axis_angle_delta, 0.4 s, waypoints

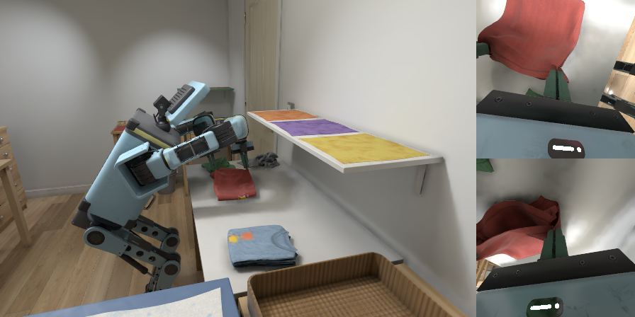R 549 -51 106, 13 -29 -95, 99 -1 14, 3. L 387 -34 103, 24 -30 -92, -97 -1 -25, 2. Base. Camera 211 -1318 598, 22 92 -33, 97 -23 -1

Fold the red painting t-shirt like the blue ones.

right position: -0.6 -4.0 3.6; rotation: 0.71 -0.70 0.11 4.2; gripper: 0.5
left position: -0.3 -4.0 3.6; rotation: -0.02 -0.95 -0.30 0.3; gripper: 0.0
base: 0.0 0.0 0.0
